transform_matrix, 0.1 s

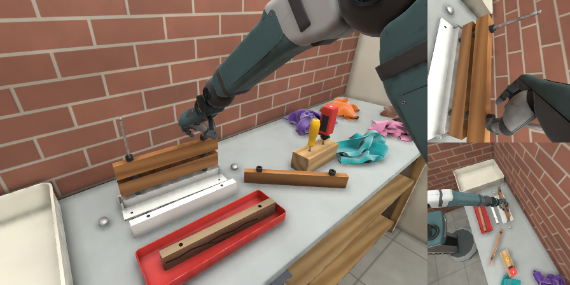R 724 48 191, 36 -41 -84, 75 66 0, 20, tips 15 22 124, 15 72 125, 7 43 74. Base. Camera 105 299 527, 79 -39 -48, -46 -89 -3
matrix: -0.550 0.752 0.364 0.724 0.630 0.660 -0.410 0.048 -0.548 0.004 -0.836 0.191; gripper: 0.020; thumb: 0.015 0.022 0.124; index: 0.015 0.072 0.125; middle: 0.007 0.043 0.074
base: 0.000 0.000 0.000

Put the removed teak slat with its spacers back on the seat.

matrix: -0.568 0.733 0.374 0.711 0.615 0.680 -0.399 0.064 -0.547 0.004 -0.837 0.202; index: 0.015 0.071 0.125
